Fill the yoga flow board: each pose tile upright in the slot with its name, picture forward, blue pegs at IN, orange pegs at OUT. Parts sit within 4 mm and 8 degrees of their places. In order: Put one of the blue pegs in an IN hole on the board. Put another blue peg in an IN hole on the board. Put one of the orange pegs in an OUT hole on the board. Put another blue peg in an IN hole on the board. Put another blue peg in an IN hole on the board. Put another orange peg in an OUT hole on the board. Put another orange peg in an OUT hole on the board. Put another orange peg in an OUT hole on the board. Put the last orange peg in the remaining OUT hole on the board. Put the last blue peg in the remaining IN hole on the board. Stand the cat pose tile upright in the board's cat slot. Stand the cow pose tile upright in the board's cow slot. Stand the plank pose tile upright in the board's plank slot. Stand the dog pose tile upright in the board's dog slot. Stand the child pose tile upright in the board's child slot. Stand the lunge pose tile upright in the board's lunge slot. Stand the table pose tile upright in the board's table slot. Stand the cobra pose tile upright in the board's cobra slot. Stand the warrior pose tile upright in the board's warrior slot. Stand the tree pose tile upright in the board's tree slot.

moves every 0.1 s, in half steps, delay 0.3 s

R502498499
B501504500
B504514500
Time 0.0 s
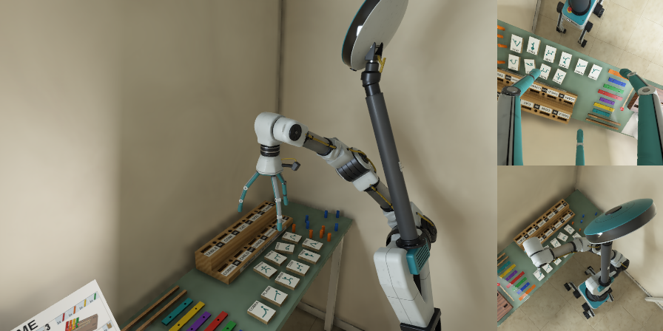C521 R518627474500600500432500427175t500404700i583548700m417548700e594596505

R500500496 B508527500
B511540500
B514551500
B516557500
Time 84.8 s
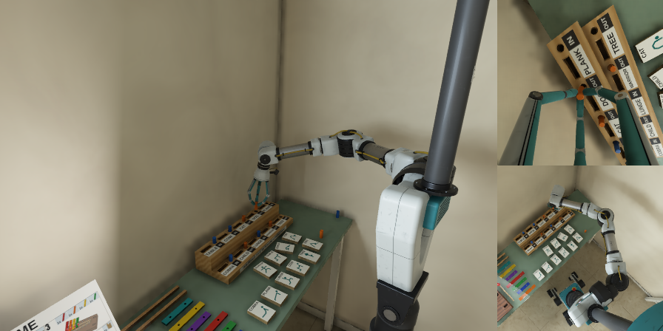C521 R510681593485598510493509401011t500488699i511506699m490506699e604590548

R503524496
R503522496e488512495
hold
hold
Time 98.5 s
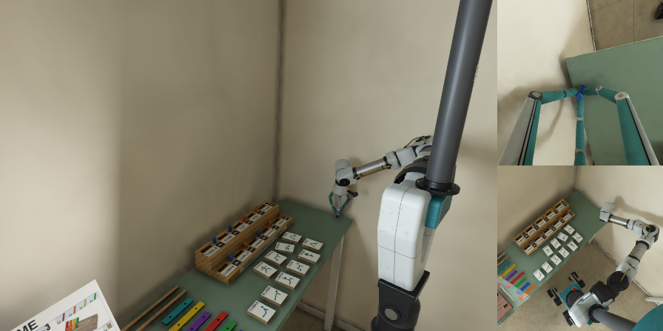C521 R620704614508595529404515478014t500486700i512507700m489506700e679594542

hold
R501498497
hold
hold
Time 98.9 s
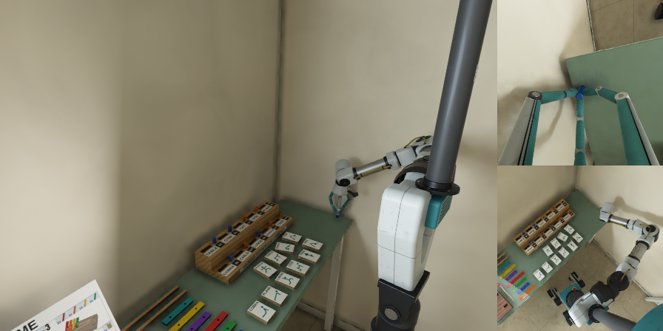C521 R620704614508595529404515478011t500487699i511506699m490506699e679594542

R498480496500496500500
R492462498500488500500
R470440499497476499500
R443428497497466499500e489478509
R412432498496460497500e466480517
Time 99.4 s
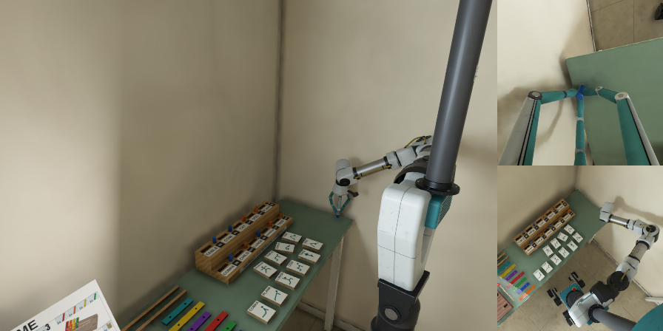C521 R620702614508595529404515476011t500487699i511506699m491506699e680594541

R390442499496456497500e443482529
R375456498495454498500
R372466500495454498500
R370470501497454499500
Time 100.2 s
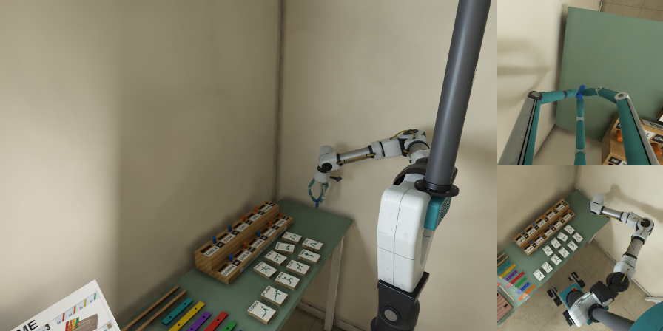C521 R586687615496597525426515434011t500487699i511506699m491506699e663589549

R367474498497454499500e383490516
R367474498497456499500
R367476498497456499500
R366474501497456499500
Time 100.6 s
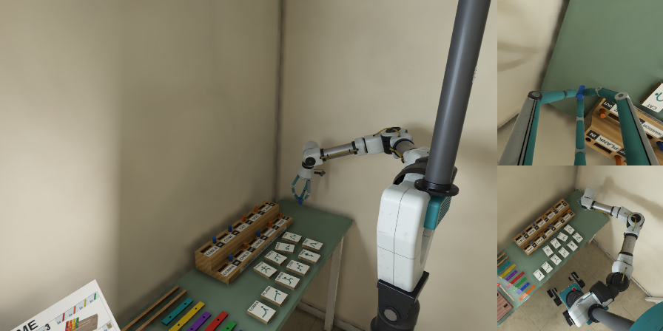C521 R563683615490597521446513416011t500487699i511506699m491506699e645587552

R370476501497454499500
R379482500497454499500
R397492500497456499500
R426504498497466499500
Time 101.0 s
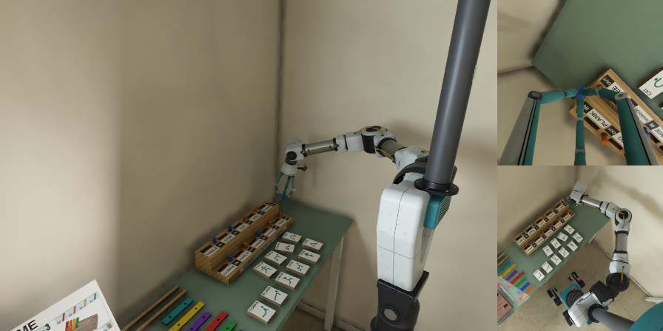C521 R541680615487598516470511405011t500487699i511506699m491506699e625587552

R454508496500476500500
R479508495
hold
Rt500509497i488491495
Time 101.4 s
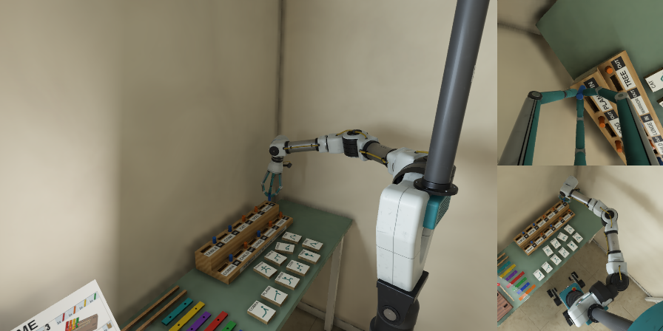C521 R526680615484598511490509401011t500487699i511506699m491506699e608591549

hold
R500496496500500500500
hold
hold
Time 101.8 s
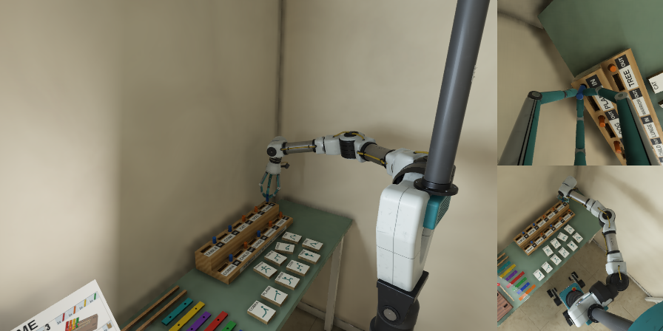C521 R525681615484598511493510401011t500487699i511506699m491506699e607592548

hold
R500502496
R498506496
R498514496
R500520496
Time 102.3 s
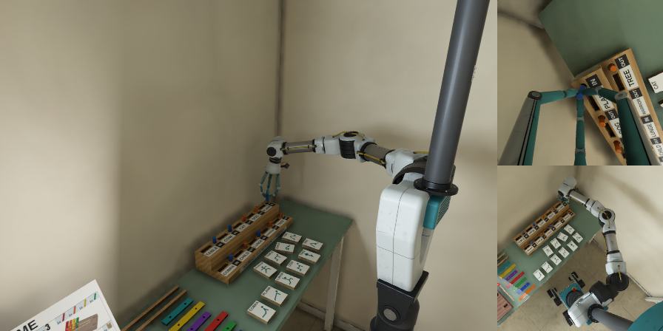C521 R525681615484598511493510401011t500487699i511506699m491506699e606592548

R502524495
R502522495
Re484506495
hold
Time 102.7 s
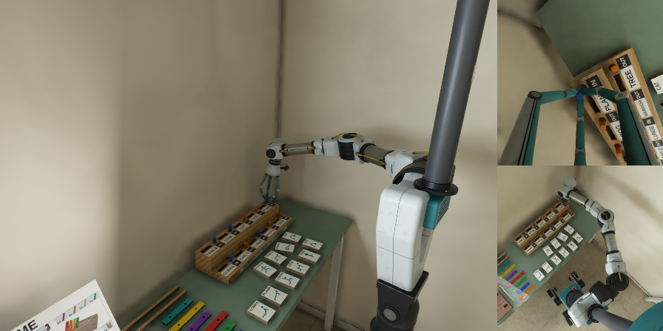C521 R525684615484598511493510401011t500487699i511506699m491506699e605594548

hold
hold
hold
R503498496t500507498i490494496m509494496
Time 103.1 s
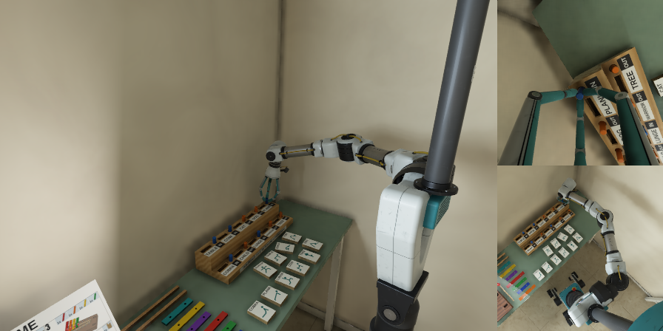C521 R524687615484598511493510401011t500487699i511506699m491506699e604594548

Rt500502499i497498499m503498499
R502500495t500499500i501500500m499500500
Rt500499500i501501500m499501500
R500498496t500498500i502501500m499501500
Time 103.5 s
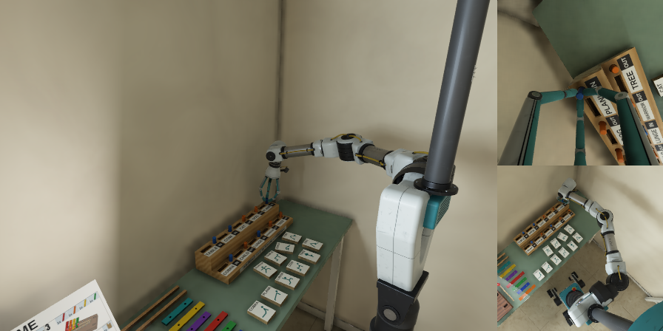C521 R525687615484598511493510401012t500487699i511506699m490506699e604594548

R500492496499500498500t500500499i500500499
R502476495498498496500t500497500i502501500m497501500
R503458489496498493500t500491500i508504500m491505500
R513444470492498486500t500485501i513507501m486508500
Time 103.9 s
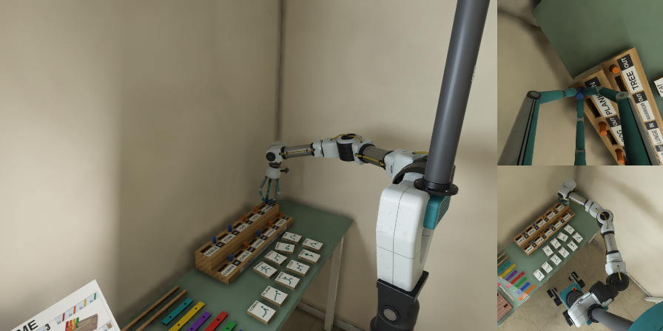C521 R524687615484598511493509401016t500485699i513507699m489507699e604594547

R524444444488498479500t500482501i515509501m484509501
R537470418484496475500t500482500i515510500m484509500
R546502401483496473500t500487500i512508500m487507500
R553534393482496471500t500494500e515500506
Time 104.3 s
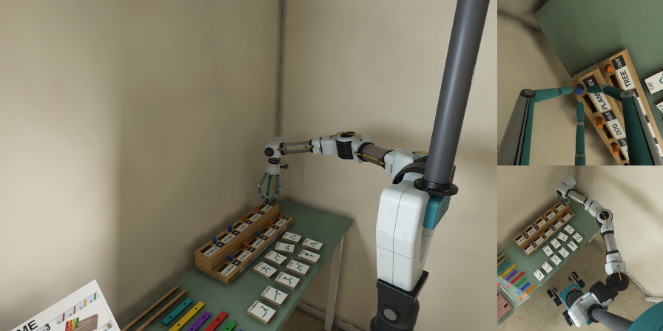C521 R526680612490599507494506400046t500469699i525514700m475514699e603590547

R552550391482496471500
R550556392481496469500
R551558394481496469500
R549560395482496471500
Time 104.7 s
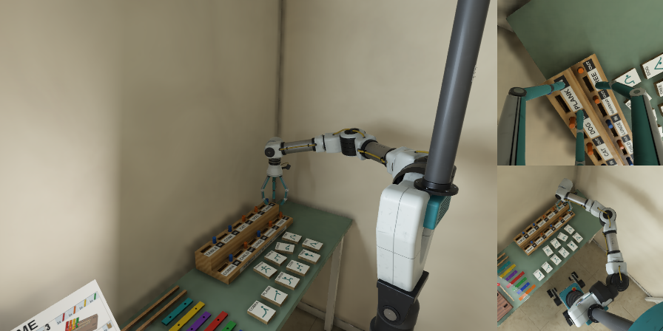C521 R535683595506600497497497400073t500457699i537522700m463521699e607588549

R548560396482496471500e485528494
R543554403482494471500
R536546416482496471500
R527534437486496478500
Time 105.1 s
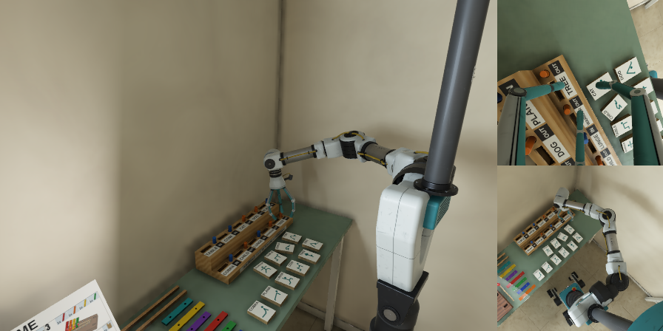C521 R544693577522597487498487401073t500457699i537522700m463521699e607592549

R518524458491498484500
R512510475
hold
hold
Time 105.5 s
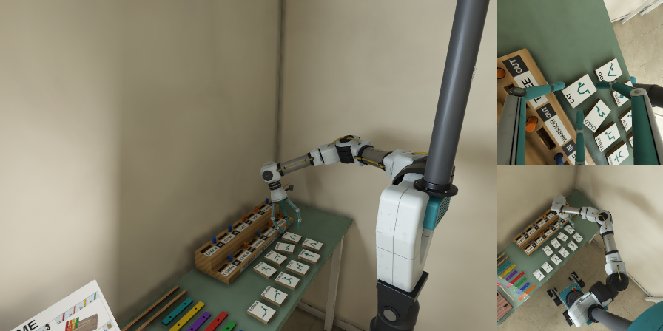C521 R550700566536591480498479402073t500457699i537522700m463521699e603596547

hold
hold
R499510498
R499524498
R499534498
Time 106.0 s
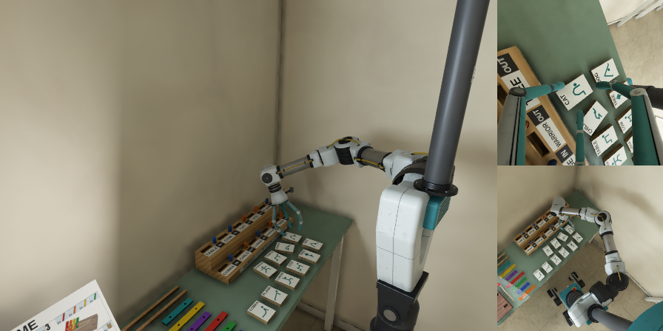C521 R551701564537591479498479402073t500457699i537522700m463521699e603597547

R499534498t500503500i498498500m502499500
R501526497t500508500i493496500m507496500
R501518497t500512500i490494500m510494500
R499510498t500512500i489494500m510494500
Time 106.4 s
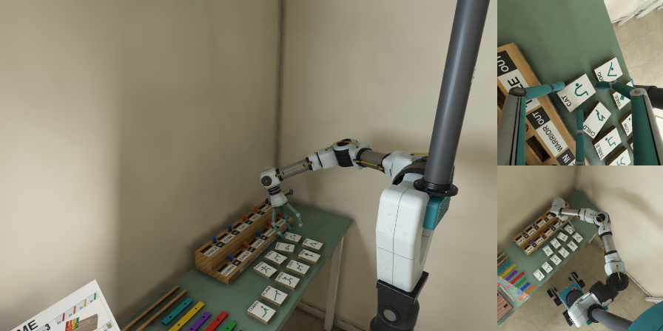C521 R551706564537590479498479402073t500458699i537521700m463521699e601600546

Rt500501500i495497500m501499500
Rt500504498i496498498m507493498
R502502495t500510497i491495496m513488496
Rt500515496i487492495m517486495
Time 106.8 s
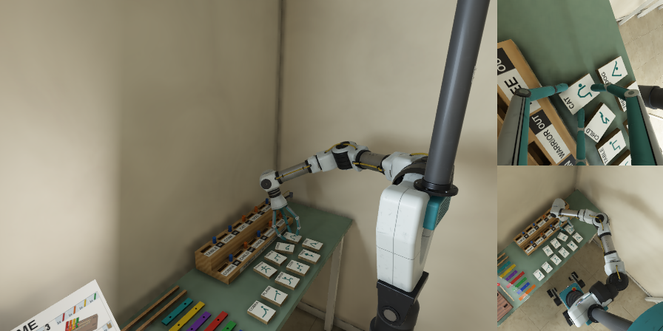C521 R551708565537591480498479402056t500465700i525515700m468521700e600602545

Rt500514497i490494497
R501490497501500502500m514483496e500488500
R500476496504500507500i499500500m513481496e515478510
R496456493510500515500m512481496
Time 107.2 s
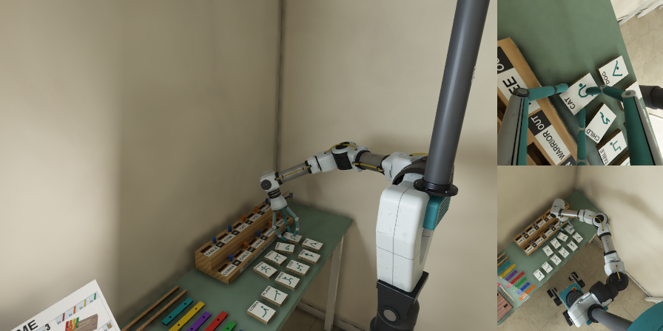C521 R551708564537591479498479402045t500466698i514508695m472523699e601602545

R490438490519500526500
R481426486524500535500
R465420483527500540500
R452422479527500545500m512480496
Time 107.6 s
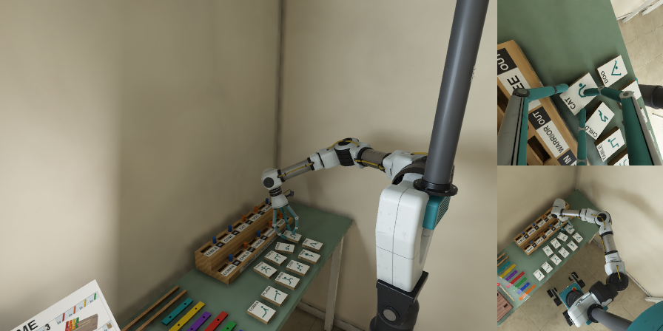C521 R550704564531594484499484401044t500466698i512507695m471522699e607596548

R440428478527500545500
R433434478529500544500e554472507
R428440478529500544500
R427442479529498544500
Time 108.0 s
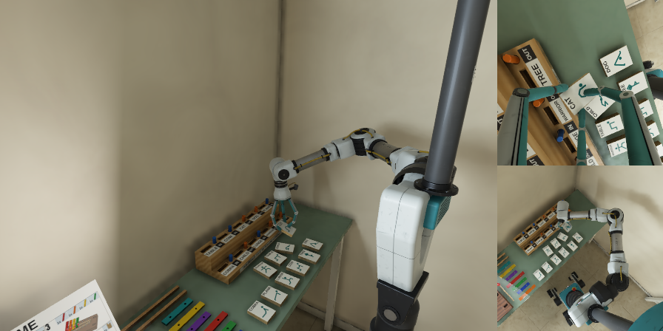C521 R541692563507600500501500400044t500466698i512508695m470521699e622588552

R427444479529498544500
R425444480529498544500
R425446480529498544500
R423448481529500544500
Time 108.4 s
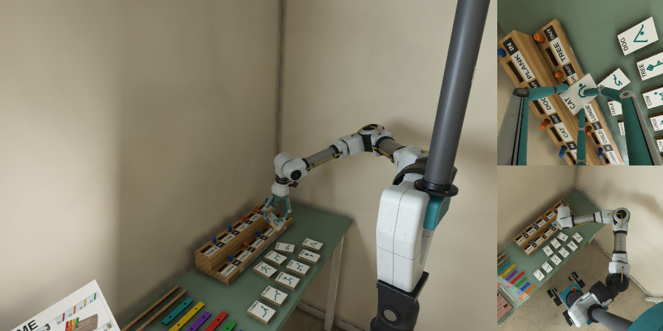C521 R528682561483597516500517401045t500466698i512508695m470521699e628585552

R423448481529500544500
R419452481529498544500m512480495
R417454482529498544500
R415476483529498544500
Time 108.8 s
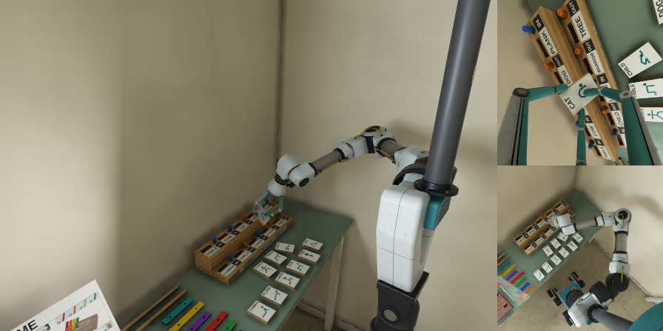C521 R514673560461586531494532405044t500466698i512508695m470521699e630588553

R416504485530498545500e470576491
R428538485530498545500
R450562489530498545500
R474568489526498538500
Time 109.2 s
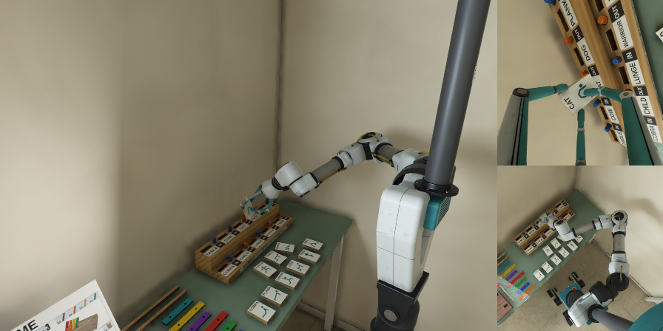C521 R498668558441568544486544411045t500466698i512508695m469520699e625597552

R490554494519498531500
R496532493512498518500
hold
hold
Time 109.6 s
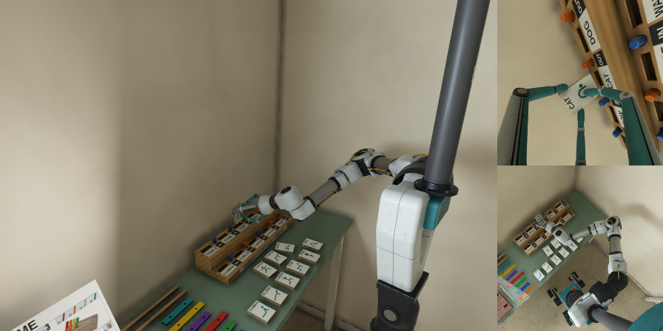C521 R491677558428546552474552419045t500466698i512508695m469520699e624614549

hold
R501498497501500502500
hold
hold
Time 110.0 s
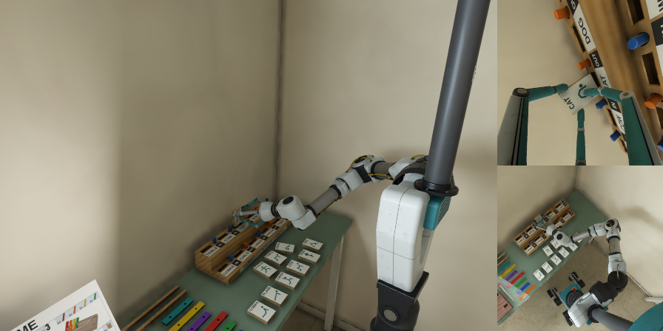C521 R491678557426543552474553420045t500466698i512508695m469520699e624617548

R499496498
hold
hold
hold
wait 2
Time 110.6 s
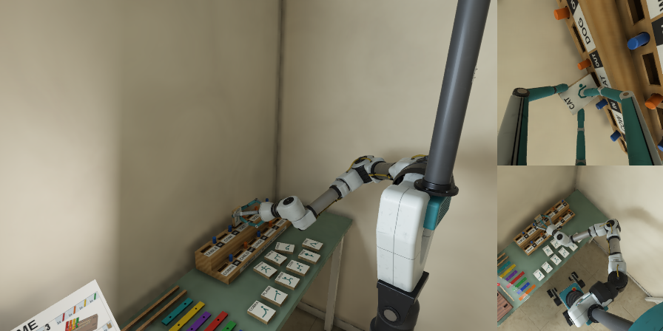C521 R491678558426542553473553420045t500466698i512508695m469520699e624618548

R501502497503496501500
R502506495504494500500
R501514493
R498516492
R496518493499500503500
R498518496495500503500
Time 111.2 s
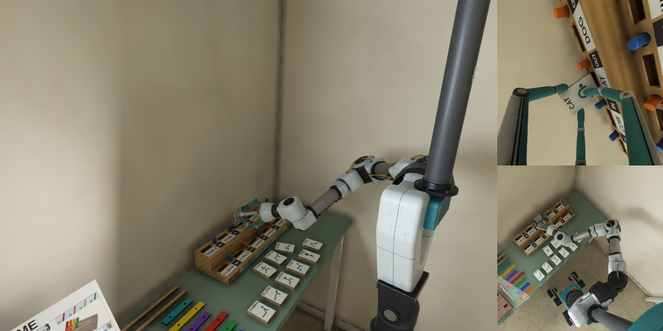C521 R491679557425542552475554420045t500466698i512508695m469520699e625618548

R504514503484500500500
R507508505475500496500
R507502505477500495500
hold
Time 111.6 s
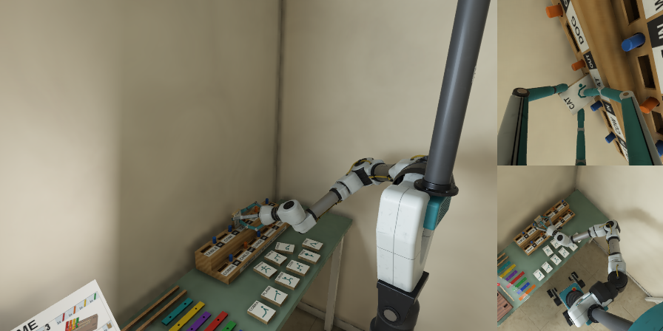C521 R490683557425542550475552418045t500465698i512508695m469520699e625620547

R502498499
hold
hold
hold
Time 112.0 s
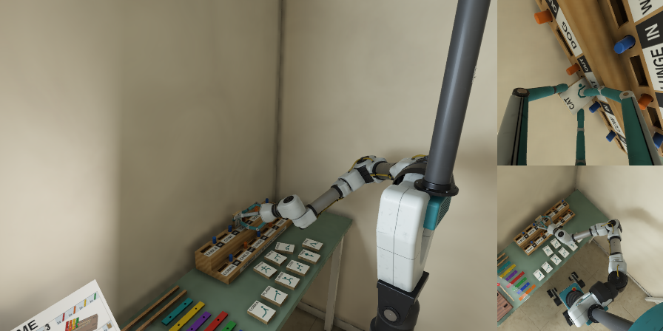C521 R491684558426549546476544413045t500465698i512508695m468520699e627618548

hold
hold
R501498497
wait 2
R501494497494500489500t500506499m507490498
R501492497488500479500t500499500m501500500e481452511
R498486496483500473500i501501500m499500500e471432514
R499486498481500469500t500499500i502501500m499501500
R498484496480500468500t500498500i503501500m498500500
